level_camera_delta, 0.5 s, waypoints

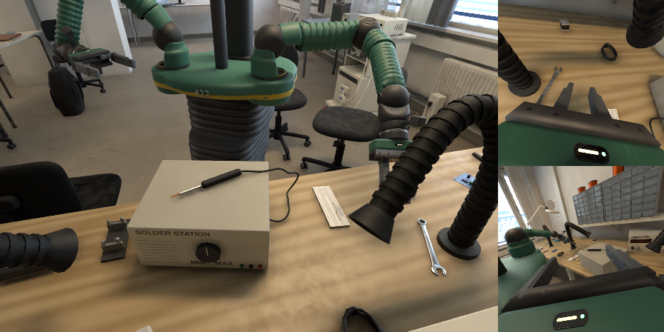R -407 230 825, 84 7 -54, -54 -2 -84, 110. L 352 455 481, -8 69 -72, -99 -1 10, 36. Base. Camera 1288, -1 59 81, 100 1 0

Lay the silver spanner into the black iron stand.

R500500500500500500500 L584559471501469498500 B500500500
